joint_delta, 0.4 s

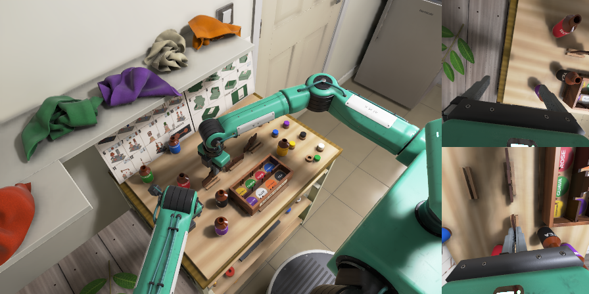R joints 94 0 -99 71 -83 82 -25, 616 114 88, 0 0 -100, -100 -9 0, 4. L joints 109 70 -105 123 89 -83 52, 502 343 151, 17 0 -98, 0 -100 0, 110. Torso joints 555. Base. Camera 163 466 953, 47 -40 -79, -68 -74 -3

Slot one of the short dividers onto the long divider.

R536533537574517540281496 B500500500
